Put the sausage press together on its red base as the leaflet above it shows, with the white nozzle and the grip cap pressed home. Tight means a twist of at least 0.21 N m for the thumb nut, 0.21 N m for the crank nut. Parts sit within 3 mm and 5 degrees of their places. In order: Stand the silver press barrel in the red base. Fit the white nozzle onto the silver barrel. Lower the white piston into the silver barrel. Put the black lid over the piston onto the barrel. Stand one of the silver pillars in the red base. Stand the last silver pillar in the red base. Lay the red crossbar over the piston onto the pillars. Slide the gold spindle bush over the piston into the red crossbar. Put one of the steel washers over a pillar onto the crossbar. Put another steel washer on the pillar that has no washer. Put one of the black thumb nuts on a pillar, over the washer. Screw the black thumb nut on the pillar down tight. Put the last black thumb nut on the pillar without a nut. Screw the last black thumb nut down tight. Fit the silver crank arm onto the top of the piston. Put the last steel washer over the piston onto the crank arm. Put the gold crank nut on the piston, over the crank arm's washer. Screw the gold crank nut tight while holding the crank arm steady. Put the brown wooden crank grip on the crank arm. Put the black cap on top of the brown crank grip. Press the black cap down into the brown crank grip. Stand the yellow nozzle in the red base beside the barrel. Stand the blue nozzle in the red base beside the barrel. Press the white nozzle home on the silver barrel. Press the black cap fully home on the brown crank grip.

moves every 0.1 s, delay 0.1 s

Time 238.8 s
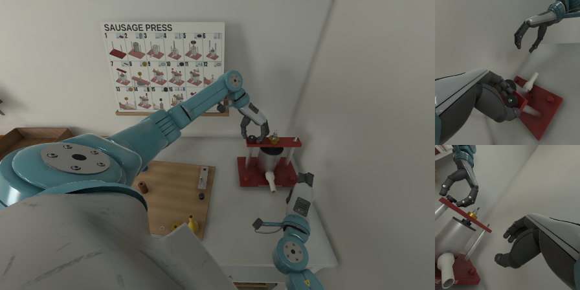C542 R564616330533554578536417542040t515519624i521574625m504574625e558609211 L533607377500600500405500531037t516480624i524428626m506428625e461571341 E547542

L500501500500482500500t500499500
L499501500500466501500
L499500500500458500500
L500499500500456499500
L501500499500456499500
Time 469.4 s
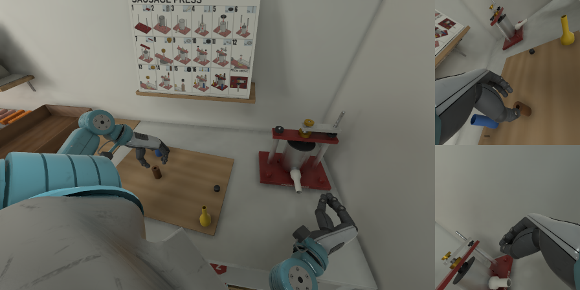C542 R571599308520506598598501480000t514542623i522551625m504550625e575604208 L445616352500600500411500454039t515480624i524426626m507426626e404590279 E547542

hold
hold
L501510499
L501519498t500497500i500504500m500504500
L500520498t500492500i500509500m500509500
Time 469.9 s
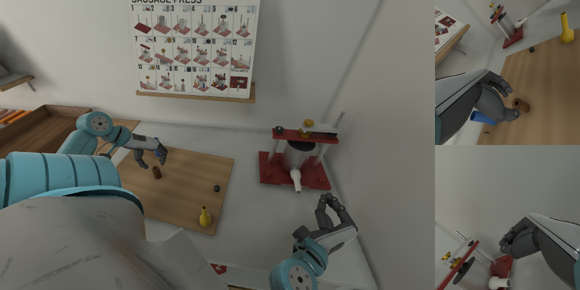C542 R571599308520506598598501480000t514542623i522551625m504550625e575604208 L443618352500600500412500453039t515480624i524426626m507426626e404590277 E547542

L500516500t500488500i500513500m500513500
L500509500t500488500i500513500m500513500
L500503500t500490500i500507500m500506500
Lt500496499i499503499m500502499
Lt501487495i498506497m499505496
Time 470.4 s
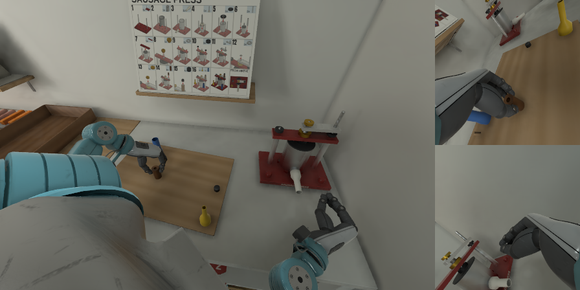C542 R571599308520506598598501480000t514542623i522551625m504550625e575604208 L443624352500600500412500453020t515472626i525438627m507438627e406592275 E547542

Lt503478491i497511495m499510494
L500500500t503476491i498512495m499511494
L500495500i498513496m500511496
L500490500
L500488500
